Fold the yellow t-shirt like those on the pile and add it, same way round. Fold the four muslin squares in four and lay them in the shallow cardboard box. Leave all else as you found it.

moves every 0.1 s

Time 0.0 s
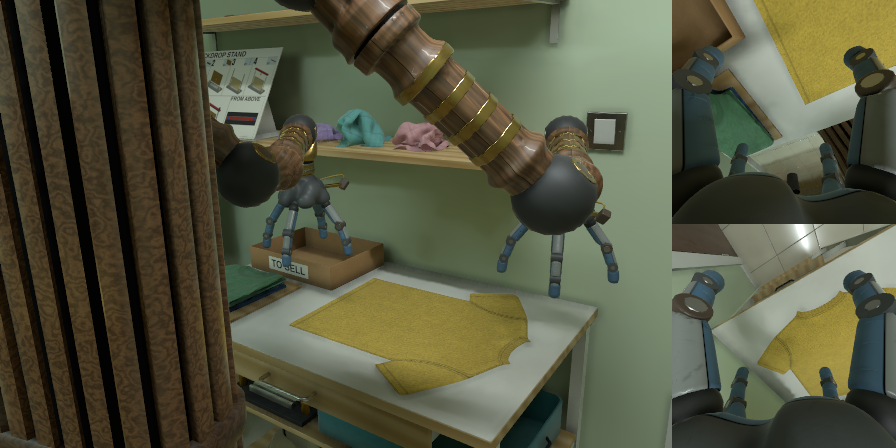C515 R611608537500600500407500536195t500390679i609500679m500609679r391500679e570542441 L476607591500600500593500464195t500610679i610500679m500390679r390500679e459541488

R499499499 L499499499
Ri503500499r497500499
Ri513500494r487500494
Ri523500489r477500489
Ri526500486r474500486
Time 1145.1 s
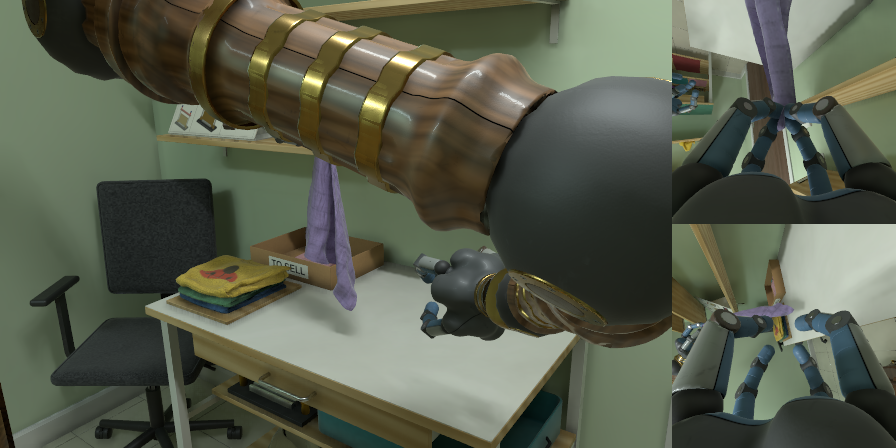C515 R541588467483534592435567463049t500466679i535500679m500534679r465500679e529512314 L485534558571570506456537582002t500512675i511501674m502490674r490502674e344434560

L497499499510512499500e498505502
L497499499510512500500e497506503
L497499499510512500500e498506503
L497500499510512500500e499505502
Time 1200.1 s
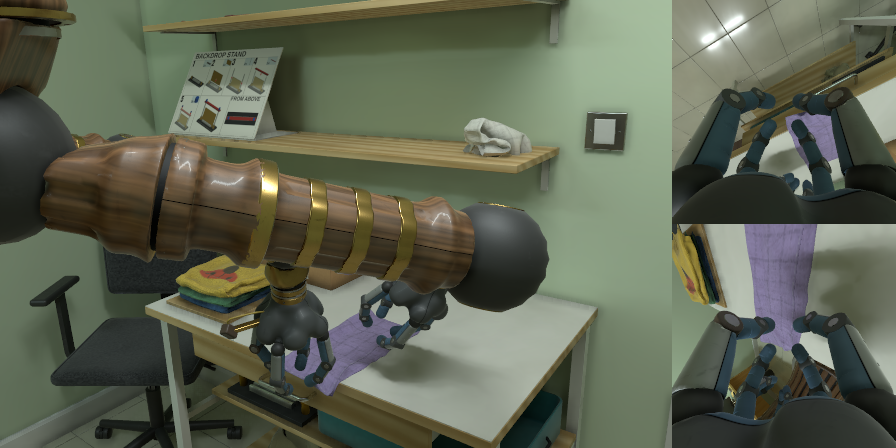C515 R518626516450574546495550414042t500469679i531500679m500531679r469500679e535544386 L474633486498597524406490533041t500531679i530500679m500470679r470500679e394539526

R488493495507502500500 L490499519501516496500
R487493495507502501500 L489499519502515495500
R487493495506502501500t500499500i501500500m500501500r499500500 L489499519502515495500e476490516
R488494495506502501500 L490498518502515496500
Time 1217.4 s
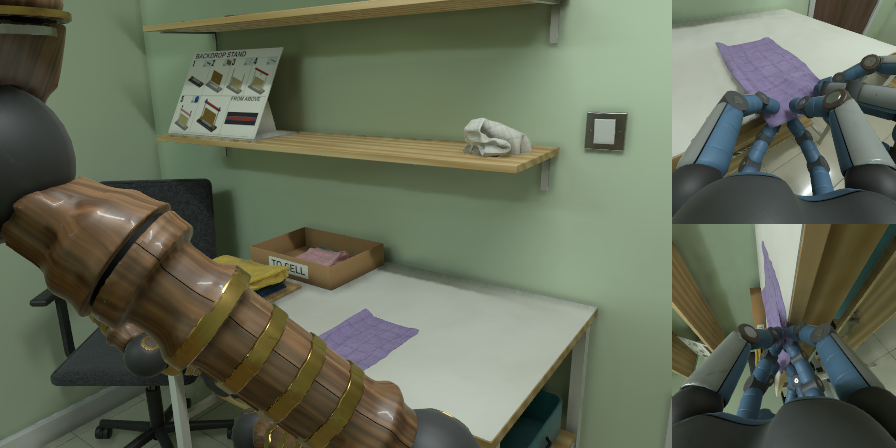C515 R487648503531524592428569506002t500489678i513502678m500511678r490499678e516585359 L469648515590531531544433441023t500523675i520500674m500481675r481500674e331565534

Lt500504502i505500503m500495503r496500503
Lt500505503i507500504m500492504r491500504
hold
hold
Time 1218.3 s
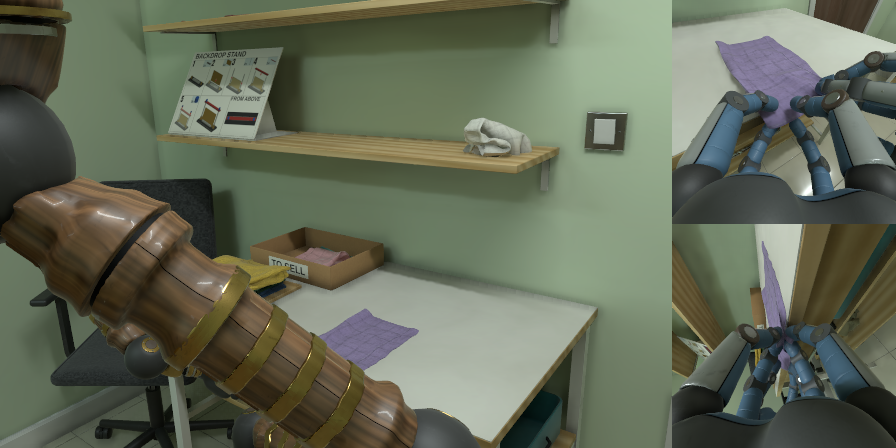C515 R487648503531524592428569506002t500489678i513502678m500511678r490499678e516585359 L469649516590531531544432441030t500526678i524500677m500476678r475500677e331566534

L500500502t500497501i498500501r502500501
L499498502t500496500i496500500m500505500r504500500
L498496502t500495500i496500500m501505500r504500500
L498495502t500495500i496500500m501504500r504500500
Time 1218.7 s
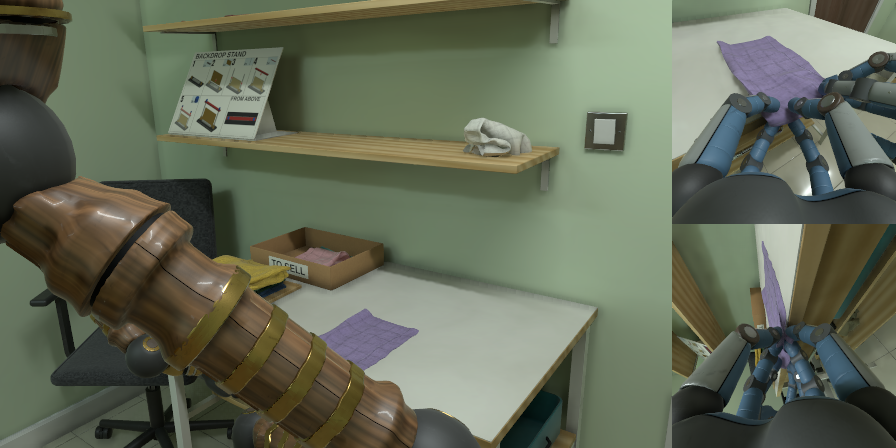C515 R487648503531524592428569506002t500489678i513502678m500511678r490499678e516585359 L469649517590531531544432441021t500521679i521500679m499480679r478500679e331565534

L498496502t500495500i496500500m501505500r504500500
L498497501t500496500i496500500r505500500
Lt500499499i498500499m501502499r502500499
Lt500492496i488500494m501512494r512500494
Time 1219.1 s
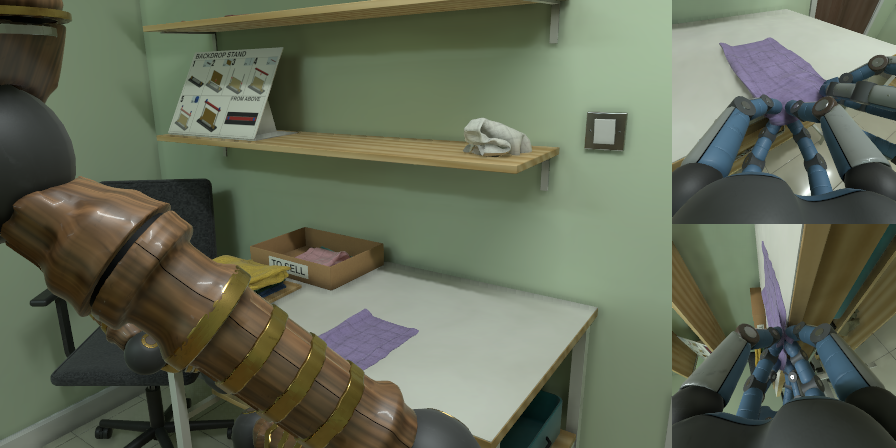C515 R487648503531524592428569506002t500489678i513502678m500512678r490499678e516585359 L468648518590531531544432441012t500516679i517500679m499484679r483500679e330564535

Lt500490495i486500492m501514492r514500492
Lt500490495i486499493m500514492r513500493
Li488498493r512501493
Lt500492495i488498493m502513492
Lt500491495i487498493m502514492r513501493
Li487498492r513501492
Lt500490494i486498491m502515491r514501491
Li485498491m502516490r515501491
Lt500489494
Lt500489493i484498490m502517489r516501490
Lt500488493r517501490
Li483497489m502518488r518501489
R499498499 L499498500t500487492i482497488m502519487r519501488
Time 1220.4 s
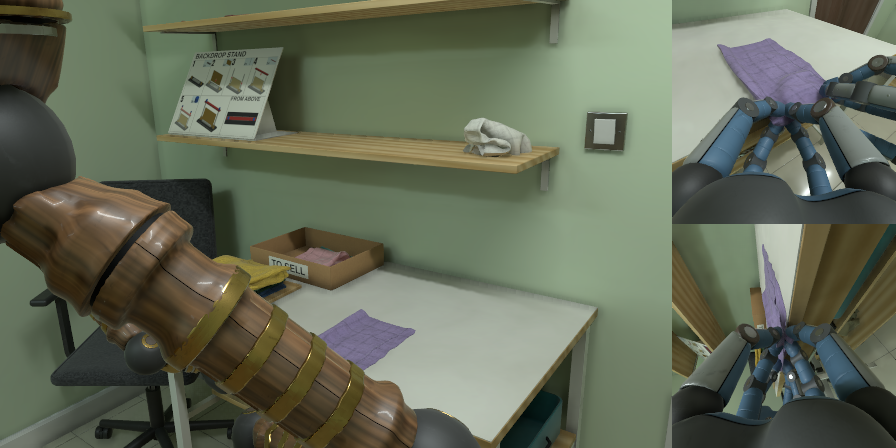C515 R487648503531524592428569506002t500489678i513502678m500512678r490499678e516585359 L468648518590531531544432441003t500512677i511503676m498489676r488499676e331564535

R499493499 L499492499m502520487
R499486499 L498486498t500486491i481497487r520501487
R499478499500500501500 L498479498499499500500i480497487m502521486
R499473499499500502500 L499473500498499499500t500485491m502522486r521501486
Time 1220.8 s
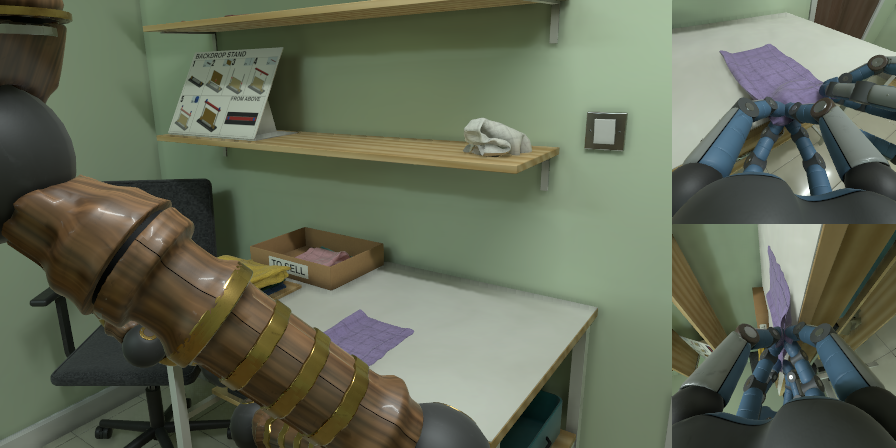C515 R487642503531524592427568506002t500489678i513502678m500512678r490499678e518583359 L468642518590531532544432441003t500512677i511503676m498489676r488499676e330561536

R501471502499501502500 L501471502497498498500t500485490i479497486m502522485r522501485
R503472505499502503500 L503472504495497497500t500484490m503523485
R505472507498502503500 L505472506494497497500i478497485m503524484r523501485
R506472508498502504500 L506472508494497497500t500484489r524501484
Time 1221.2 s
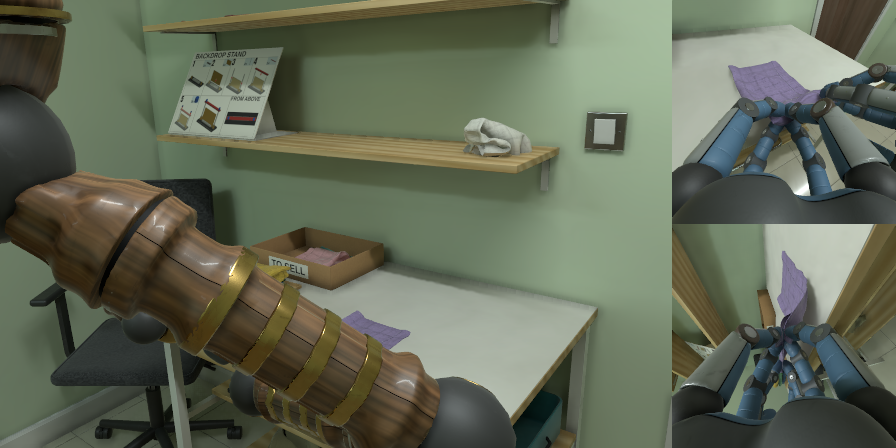C515 R488630505532528591424565506002t500489678i513502678m500511678r490499678e522576360 L469630519589530533544427448003t500511677i511503676m498489676r488499676e328555539

R508472509499502504500 L507472509494497497500t500483489i477497484m502525483
R509472510499502503500 L507472509494497497500i476497483m502525482r525501483
R508472510499502503500 L507473509494497498500m503526482e498489504
R508473510499502503500 L507473510495498498500t500482488i475497482m503526481r526501482
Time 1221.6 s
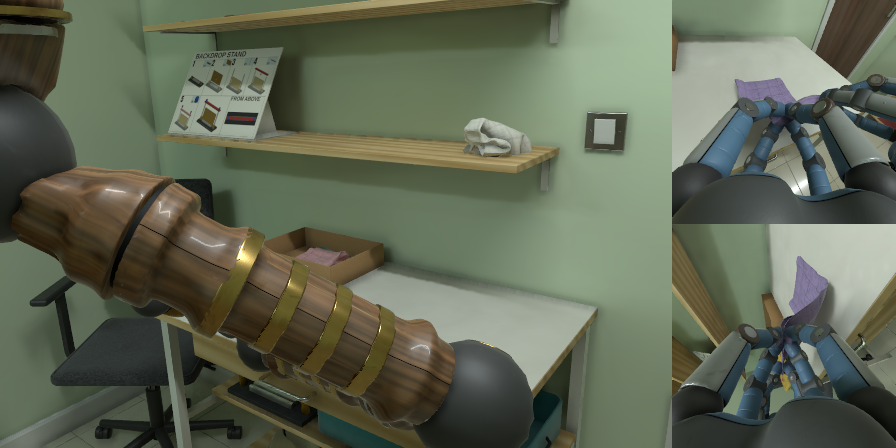C515 R492618509533532589421561507002t500489678i513502678m500511678r490499678e527570364 L473618524589530534543420458002t500512677i511503676m497489676r488499676e327549541

R508473510498501502500 L507473509496498499500m503527481
R508474510498501502500 L507473510497498500500t500481487i474497481m503527480r527501481
R509474511498501501500 L509474511498499501500i473497481m503528480r528501480
R510474512498501501500 L509473512498499501500t500480487
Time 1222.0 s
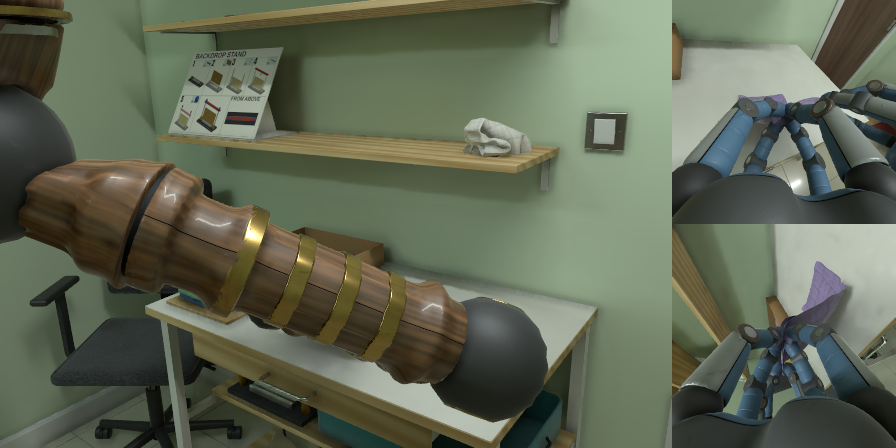C515 R496607515533536587419559506002t500489678i513502678m500511678r490499678e531561369 L477606529588532535544418463002t500511677i511503676m497489676r488499676e329540544

R510474512498501501500 L509474512498499501500i473497480
R510474512498501501500 L509474512498499502500m503528479
R509473511498501501500 L509473511498499502500
R509473510498501501500e508474513 L508473510498499501500
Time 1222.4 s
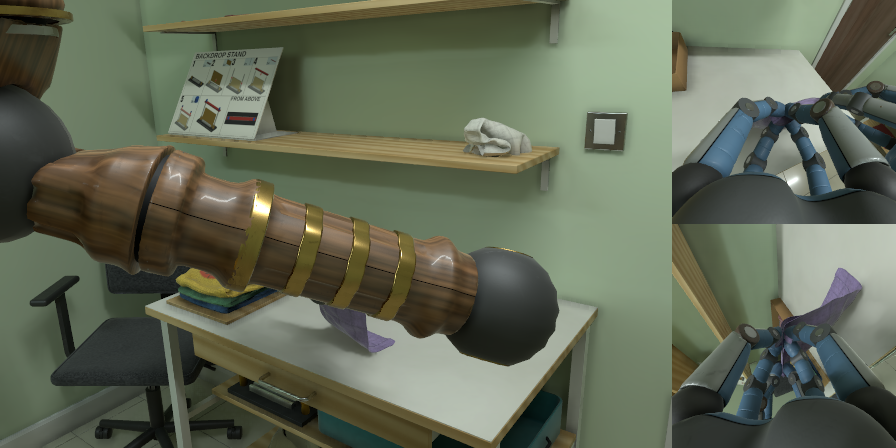C515 R500595520534539586418557506002t500489678i513502678m500511678r490499678e535551375 L481595535587535535547418466002t500511677i511502676m497489676r488499676e333526547

R507473509498500501500e507473513 L507473510498499501500
R506473508498500501500e506474511 L505474509498499502500
R505473506498501501500e505474512 L504473506497499502500
R504472505498501501500 L503472504497499501500
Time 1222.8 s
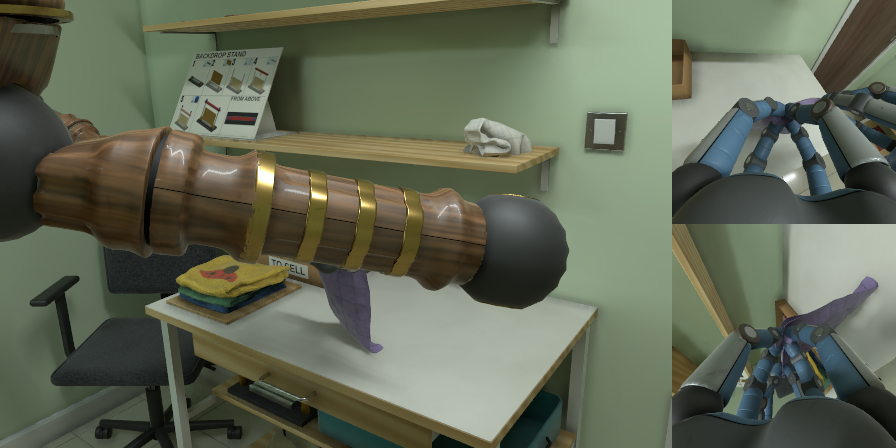C515 R503584524533543584417556504002t500489678i513502678m500511678r490499678e538539380 L484584539585539535549418470002t500511677i511502676m497489676r488499676e335513547

R502472504497501502500 L502471504497499501500
R501471504497501502500 L500470504497499502500
R500470504497501502500 L499470504496499503500
R498470504497502502500 L498471504496499502500
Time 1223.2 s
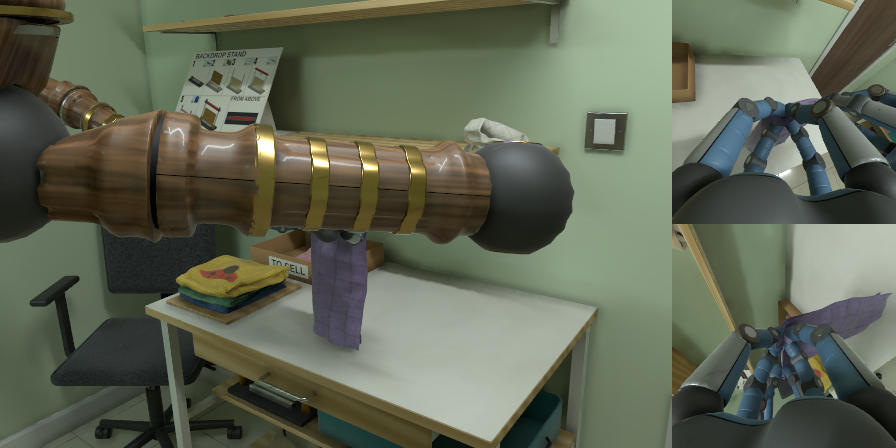C515 R504572526533547582416554503002t500489678i513502678m500511678r490499678e539527384 L485571541584543534552418476002t500511677i511503676m497489676r488499676e336496546

R498473504497502501500 L498473503497499502500
R498477503497501501500 L497476503497499502500
R498482501498500501500 L497482501
R498487500499500501500 L498487500499500501500
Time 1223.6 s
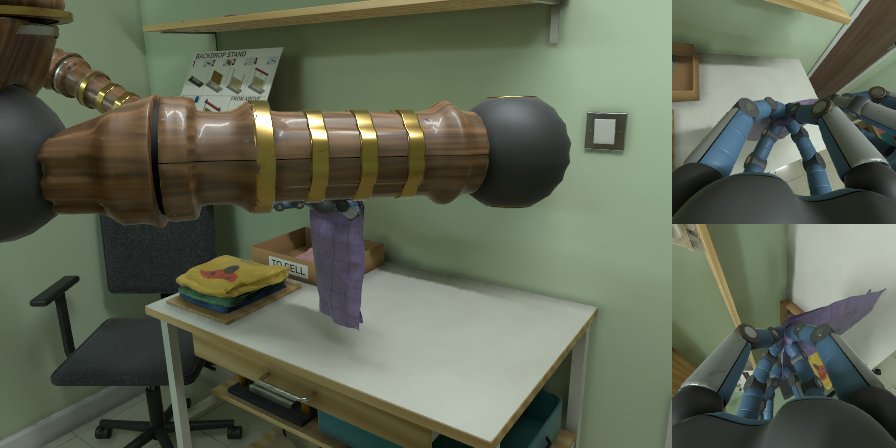C515 R503562528533551579415552502002t500489678i513502678m500511678r490499678e539517387 L484561542582546533554418480002t500511677i511503676m497489676r488499676e335483544

R499493500 L499493500
L499497500
hold
hold
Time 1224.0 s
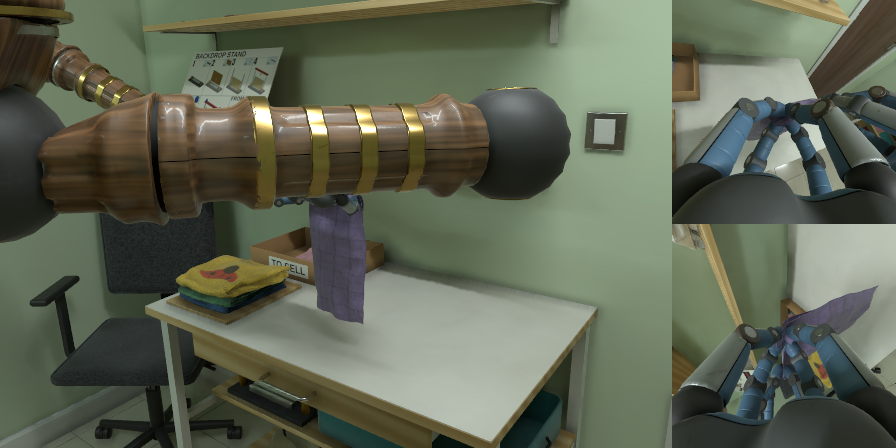C515 R503560528533552579414552502002t500489678i513502678m500511678r490499678e539516387 L484560542582547533555419480002t500511677i511503676m497489676r488499676e335481543

hold
hold
hold
hold
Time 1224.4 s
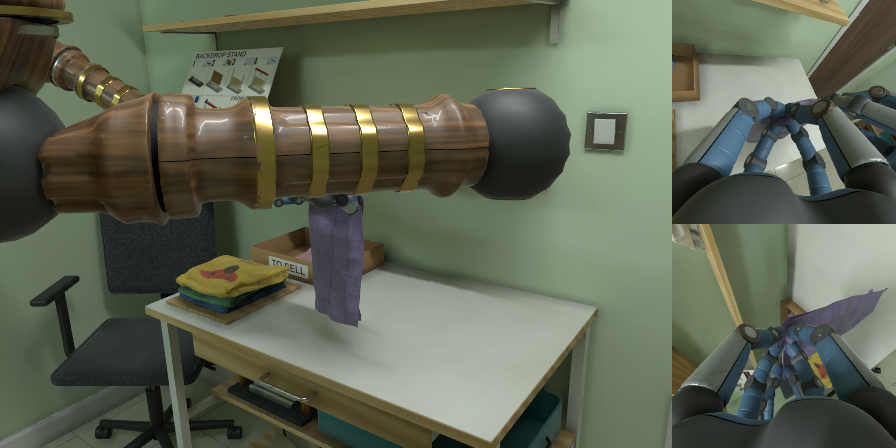C515 R503560528533552579414552502002t500489678i513502678m500511678r490499678e539516387 L484560542582547533555418480002t500511677i511503676m497489676r488499676e335481543

hold
hold
hold
hold
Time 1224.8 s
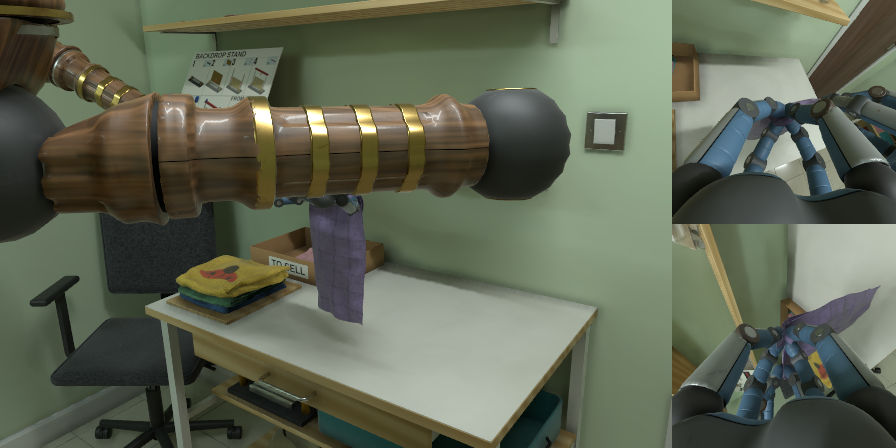C515 R503560528533552579414552502002t500489678i513502678m500511678r490499678e539516387 L484560542582547533555418480002t500511677i511503676m497489676r488499676e335481543

hold
hold
hold
hold
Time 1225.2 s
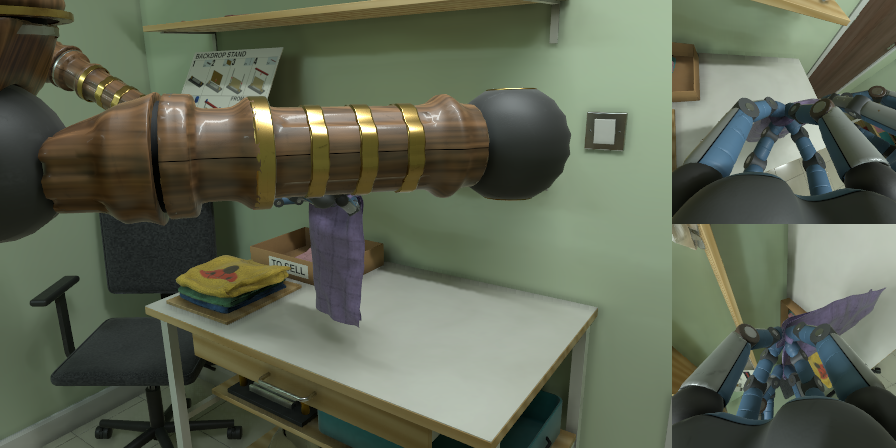C515 R503560528533552579414552502002t500489678i513502678m500511678r490499678e539516387 L484560542582547533555418480002t500511677i511503676m497489676r488499676e335481543

hold
hold
hold
hold
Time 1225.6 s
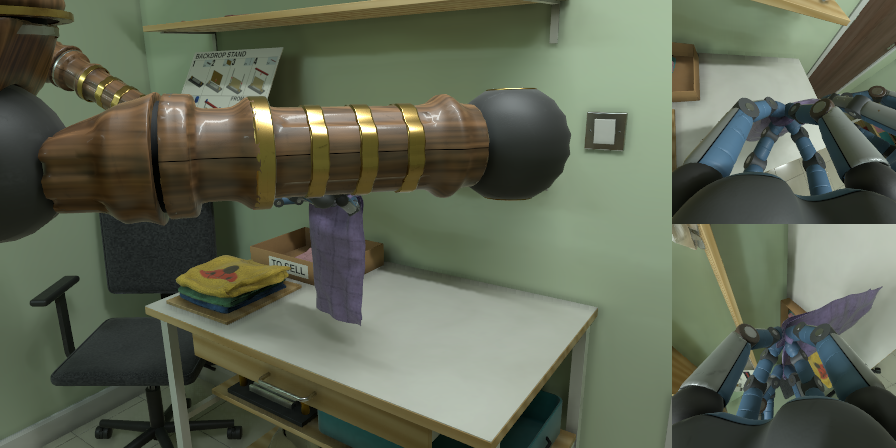C515 R503560528533552579414552502002t500489678i513502678m500511678r490499678e539516387 L484560542582547533555418480002t500511677i511503676m497489676r488499676e335481543

hold
hold
hold
hold
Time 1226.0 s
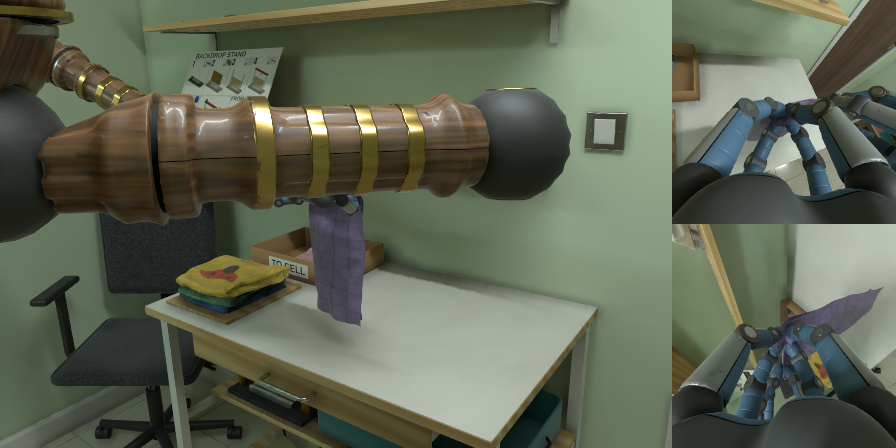C515 R503560528533552579414552502002t500489678i513502678m500511678r490499678e539516387 L484560542582547533555418480002t500511677i511503676m497489676r488499676e335481543

hold
hold
hold
hold
R500498499 L499497499
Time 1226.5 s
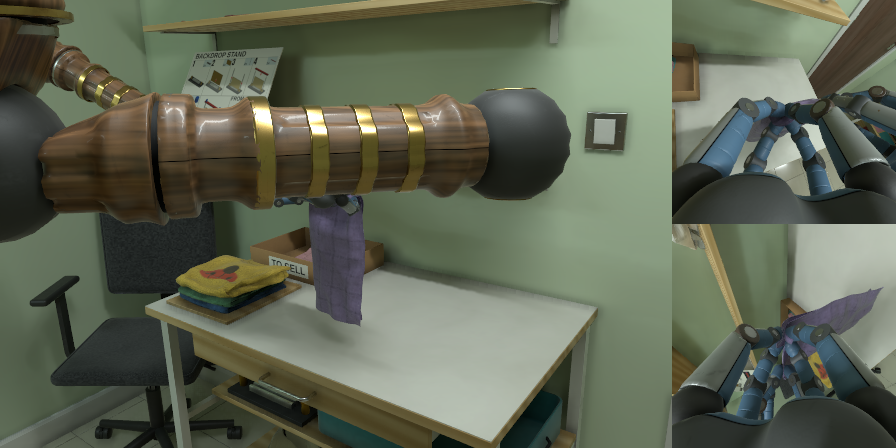C515 R503560528533552579414552502002t500489678i513502678m500511678r490499678e539516387 L484560542582547533555419480002t500511677i511503676m497489676r488499676e335481543

R500492499e499490503 L499492499e501497501
R499485499e499482503 L499485499e501490502
R499479499e499479503 L498479499e502482501
R499474498e500477502 L498474499e502477499
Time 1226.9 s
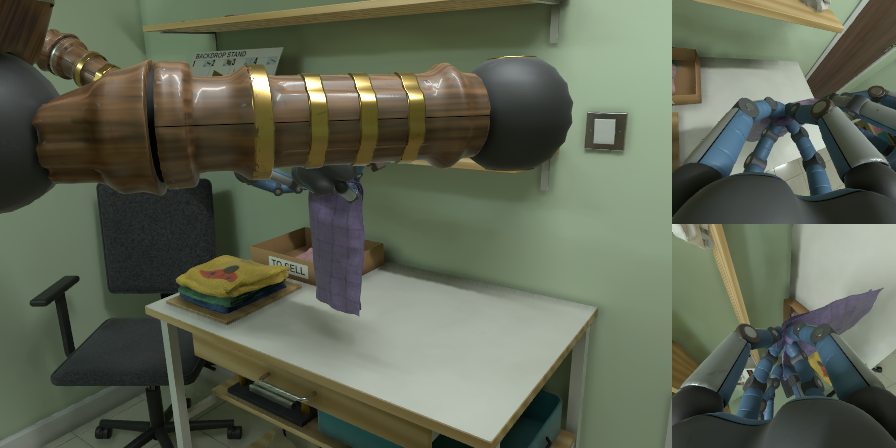C515 R503553528533552579415552502002t500489678i513502678m500511678r490499678e539509388 L484552542582547533555418480002t500511677i511502676m497489676r488499676e335475543

R499473498e500477502 L499473499e501476498
R500480499e499482503 L499480500e502482500
R500481500e499483503 L499481500e502483501
R500479500e499481502 L499478500e502481501
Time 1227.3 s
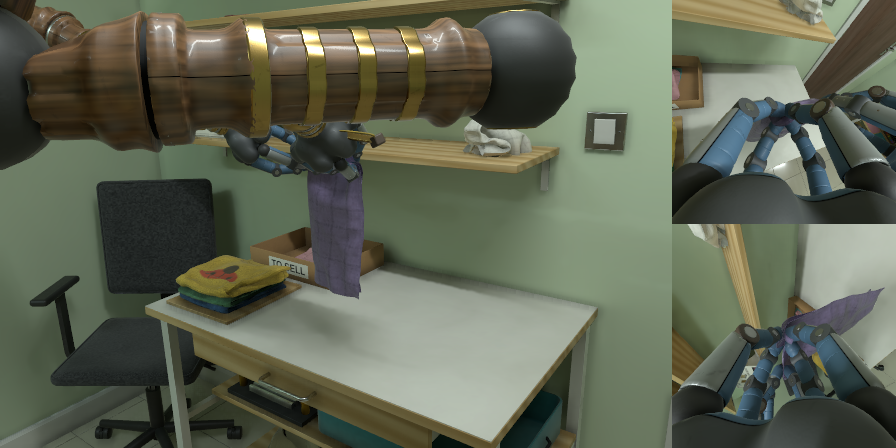C515 R503543528533552579415552502002t500489678i513502678m500511678r490499678e539500388 L484543542582547533555418480002t500511677i511503676m497489676r488499676e335466543

R499478499e500480502 L498478499e502480500
R499480498e500482502 L498480498e502483501
R499479498e499481502 L499479499e502482501
R500479499e499481502 L499479500e503481501
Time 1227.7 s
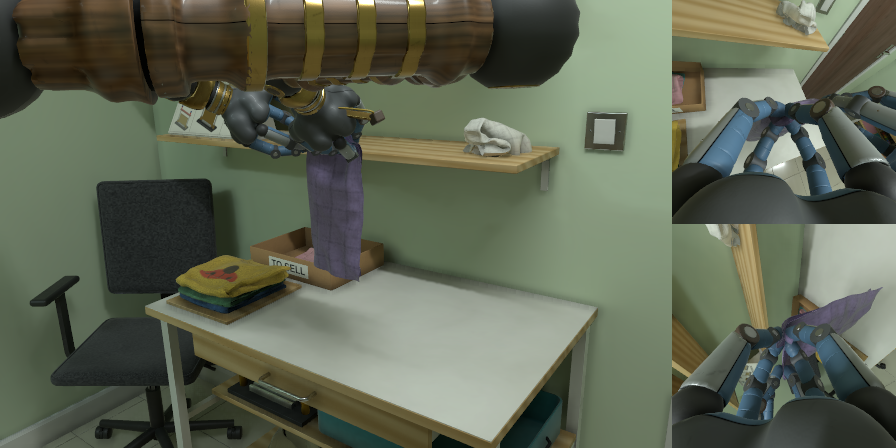C515 R503534528533552579415552502002t500489678i513502678m500511678r490499678e539490388 L484533542582547533555418480002t500511677i511503676m497489676r488499676e334456543

R500483499e499483503 L499483499e503485502
R499490499e499489503 L499489499e503492502
R499496499e500497501
Re500500501
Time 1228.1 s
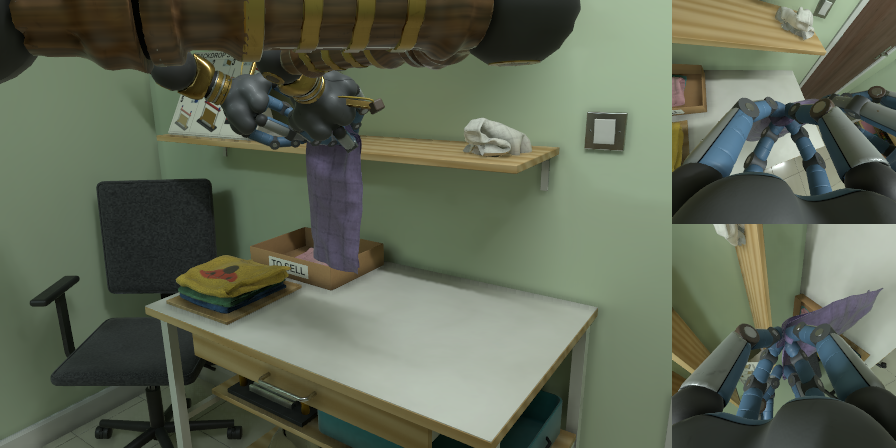C515 R503531528533552579414552502002t500489678i513502678m500511678r490499678e539485388 L484530542582547533555419480002t500511677i511503676m497489676r488499676e335451543

hold
hold
hold
hold
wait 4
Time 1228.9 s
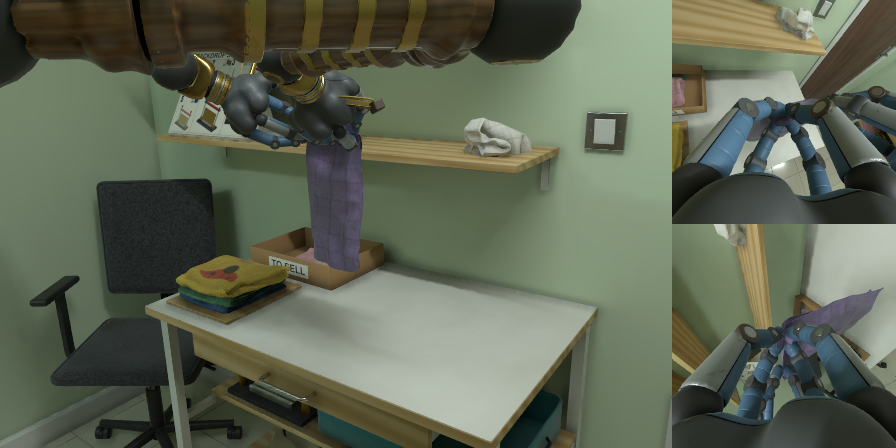C515 R503530528533552579414552502002t500489678i513502678m500511678r490499678e539485388 L484530542582547533555419480002t500511677i511503676m497489676r488499676e335451543

hold
R493500500 L492501500
R485502501 L484503502
R476505504 L475505505
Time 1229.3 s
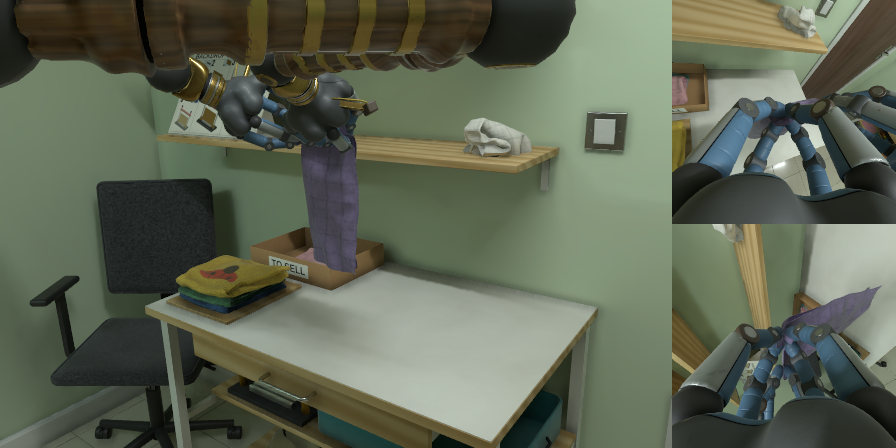C515 R499531529533552579414552502002t500489678i513502678m500511678r490499678e539486390 L480531543582547533555419480002t500511677i511503676m497489676r488499676e332452543

R469506506 L469506506
R467507506 L467507507
R467508505499501500500 L467507506
R469507505 L468507505
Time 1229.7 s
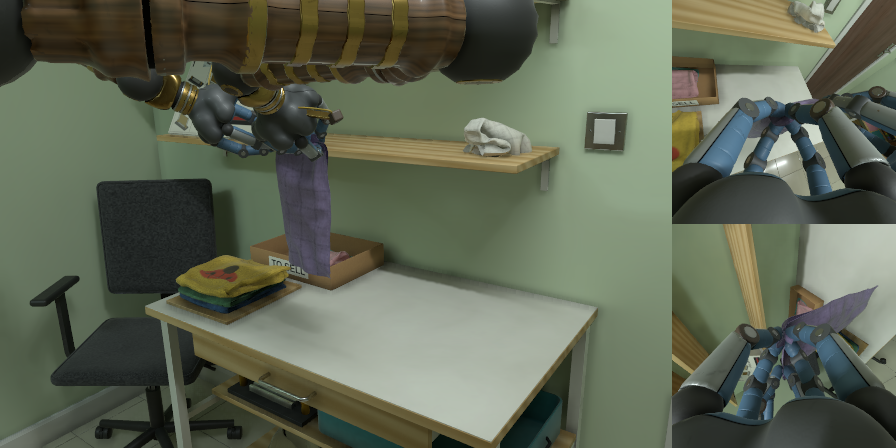C515 R485535532534552578414552502002t500489678i513502678m500511678r490499678e535490401 L465534546582547533554418480002t500511677i511503676m497489676r488499676e318455543

R469507505 L469508505499500500500
R469507505 L469508506
R469507505 L469507506
R469507505500500499500 L469507505
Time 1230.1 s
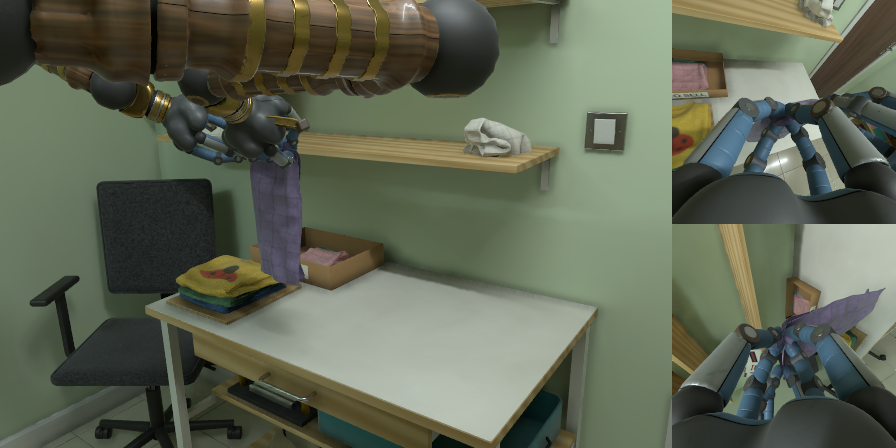C515 R471538534534552578415552502002t500489678i513502678m500511678r490499678e529494413 L451538549582547532554418481002t500511677i511503676m497489676r488499676e303457540

R469507504 L469507505
R469507504e484506526 L469507505
R470507504e483504526 L469507505
R473506504 L472507504
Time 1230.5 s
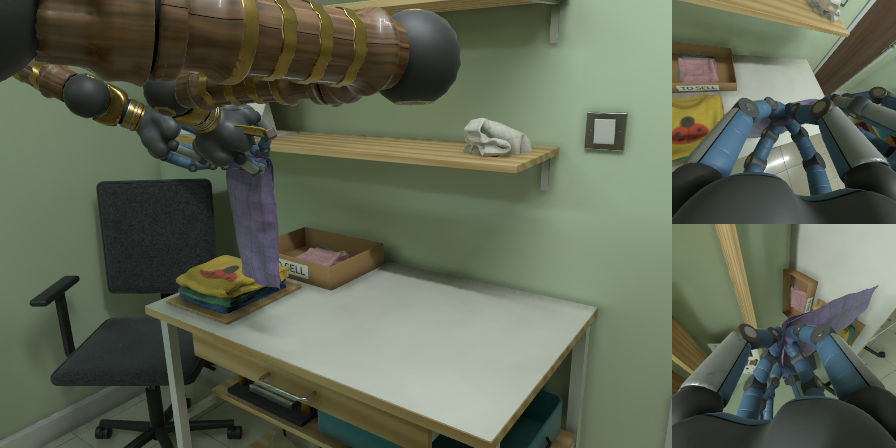C515 R457542537534552578415552502002t500489678i513502678m500511678r490499678e522496425 L437542551582547532554418481002t500511677i511503676m497489676r488499676e289460535

R477505503 L477506504
R484503502 L483503502
R490502500 L488502501
R495501499
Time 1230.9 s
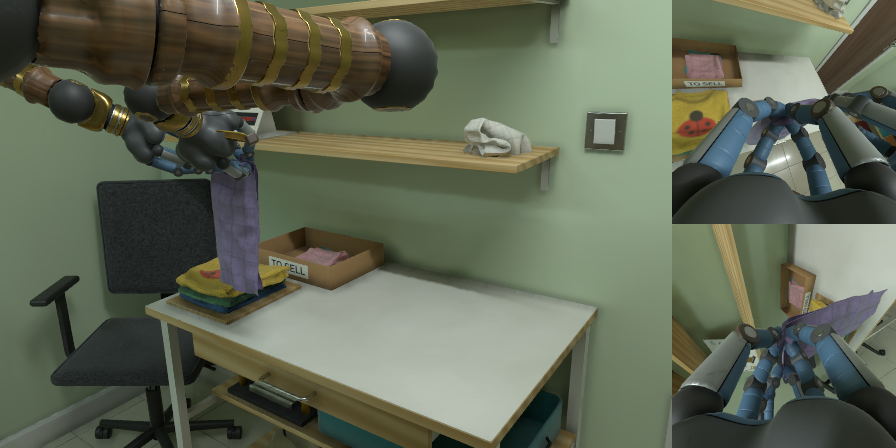C515 R450544538534552578415553502002t500489678i513502678m500511678r490499678e517499432 L431544553582547532554418481002t500511677i511503676m497489676r488499676e281462532

R499500498
L500499499
hold
hold
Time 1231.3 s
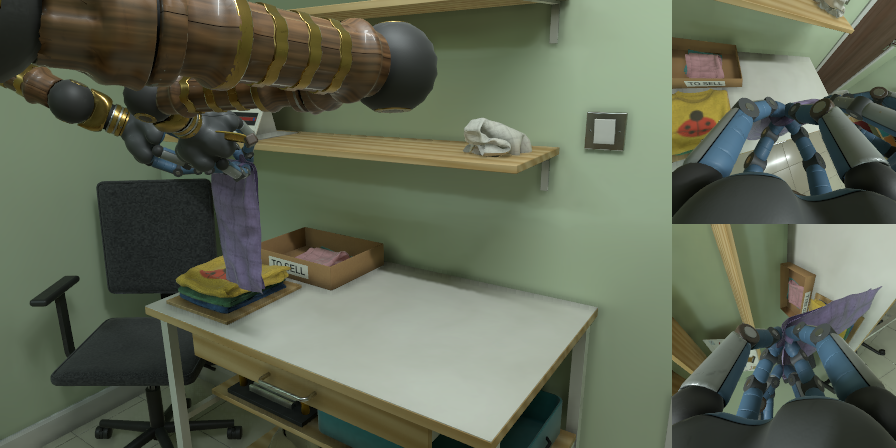C515 R450544538534552578415552502002t500489678i513502678m500511678r490499678e516499432 L431544553582547532554418481002t500511677i511503676m497489676r488499676e280462531

hold
hold
hold
hold
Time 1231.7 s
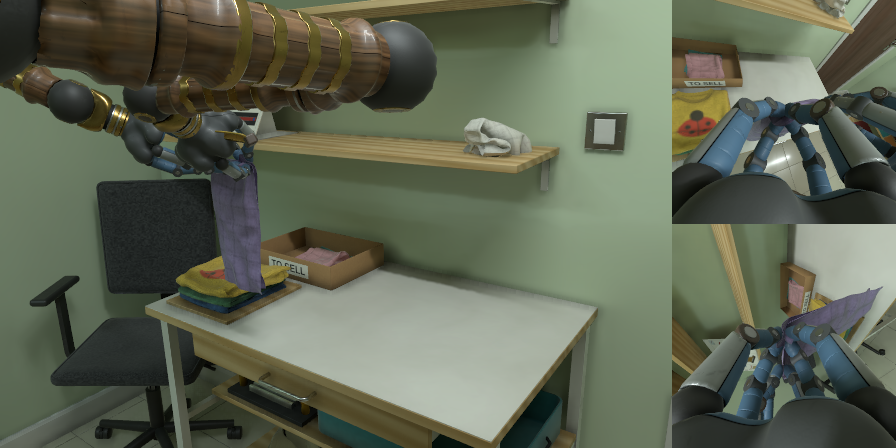C515 R450544538534552578415552502002t500489678i513502678m500511678r490499678e516499432 L431544553582547532554418481002t500511677i511503676m497489676r488499676e280462531

B504502500
B511506500
B518510500
B524513500
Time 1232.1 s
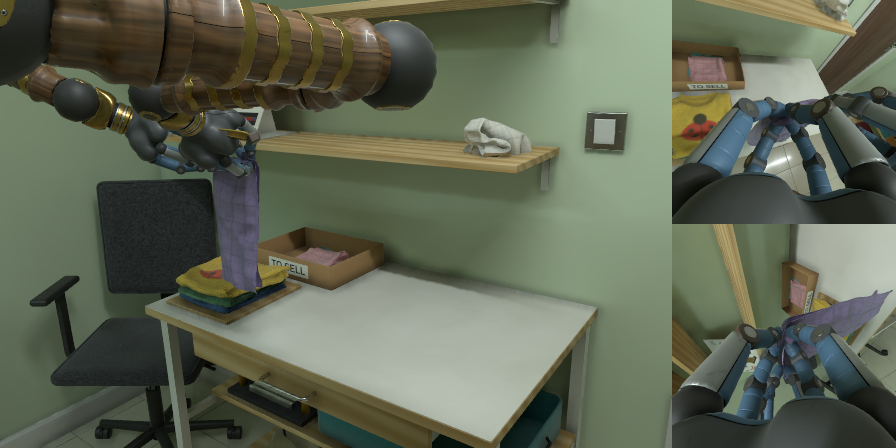C515 R451543544534552578415552502002t500489678i513502678m500511678r490499678e517499437 L431544558582547532554418481002t500511677i511503676m497489676r488499676e281462536

B529516500
B534519500
B538522500
B541523500
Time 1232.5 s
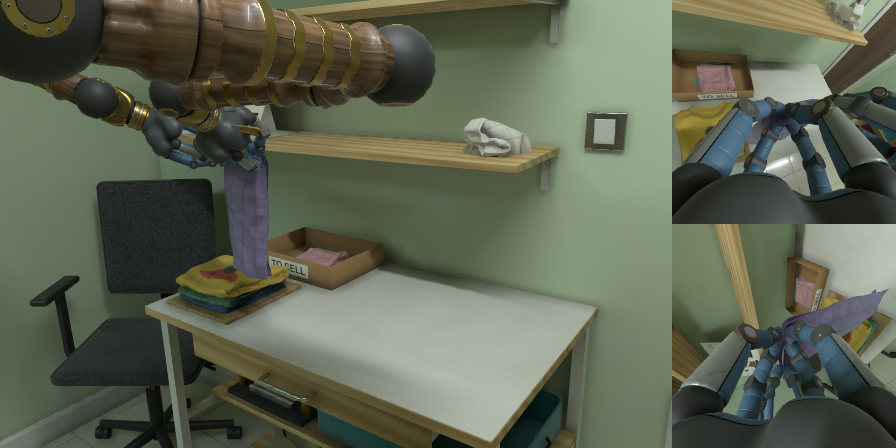C515 R453544562534552578415552502002t500489678i513502678m500511678r490499678e519499454 L434544577582547532554418481002t500511677i511503676m497489676r488499676e284462553

B543524500
B544524500
B544525500
B544525500
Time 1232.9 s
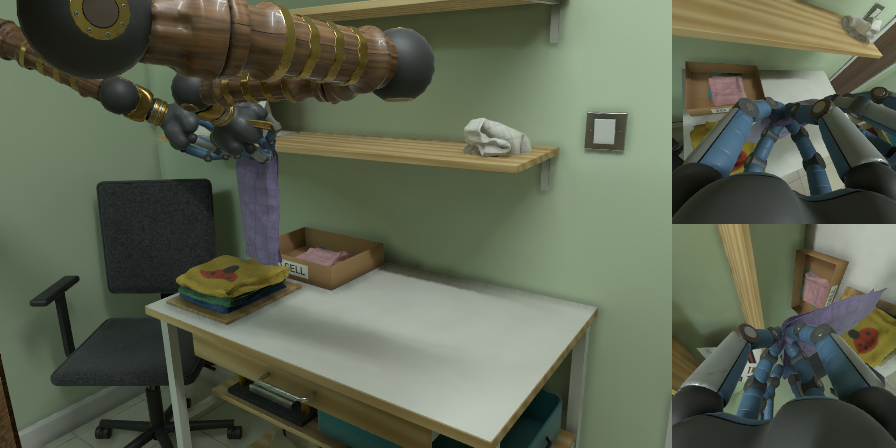C515 R457544585534552578415552502002t500489678i513502678m500511678r490499678e523499476 L437544599582547532555418481002t500511677i511503676m497489676r488499676e287462575

L499498497 B542524500
B539522500
B535519501
B531517500
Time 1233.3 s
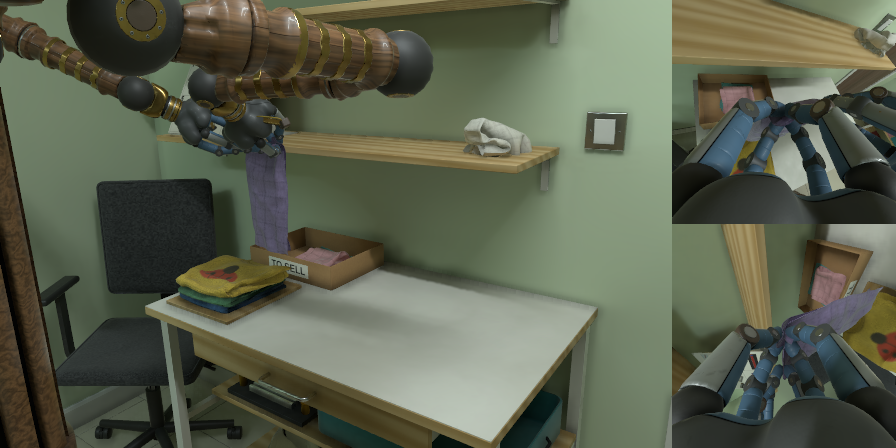C515 R459544604534552578415552502002t500489678i513502678m500511678r490499678e526499496 L440544619582547532554418482002t500511677i511503676m497489676r488499676e289462595

B526514500
B520511500
B514508500
B507504500
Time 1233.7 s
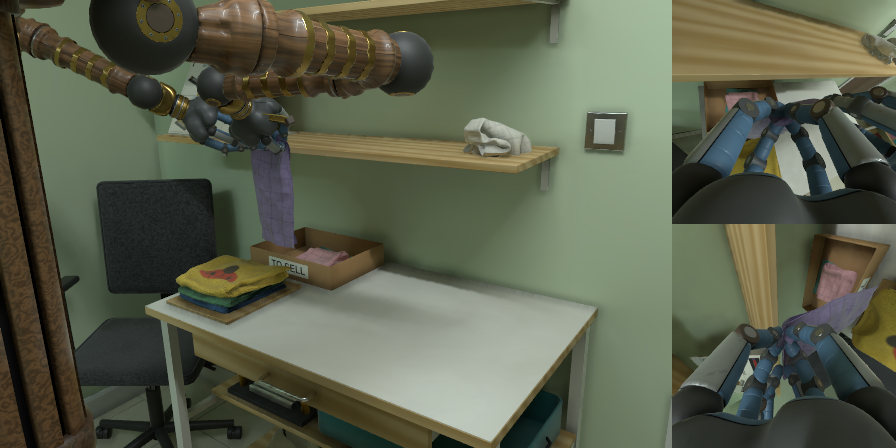C515 R461544613534552578415552502002t500489678i513502678m500511678r490499678e527499506 L441544628582547532554418481002t500511677i511503676m497489676r488499676e291462606

hold
hold
hold
hold
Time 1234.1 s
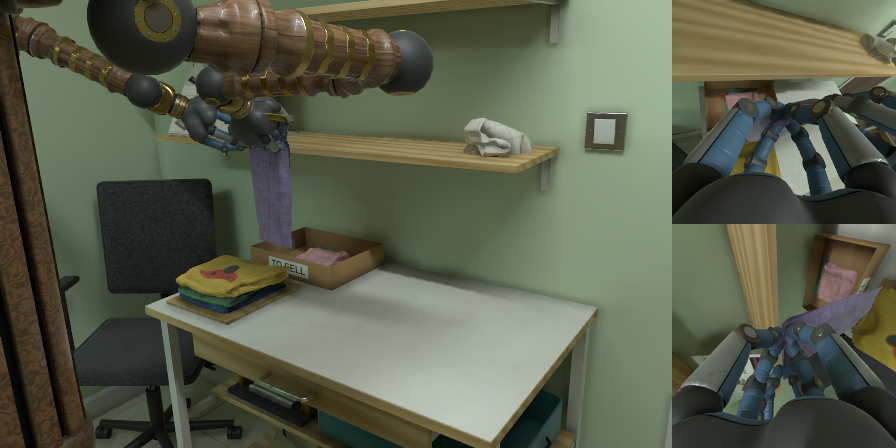C515 R460543612534552578415552502002t500489678i513502678m500511678r490499678e527499507 L441543627582547532554418481002t500511677i511503676m497489676r488499676e291462606

hold
hold
hold
hold
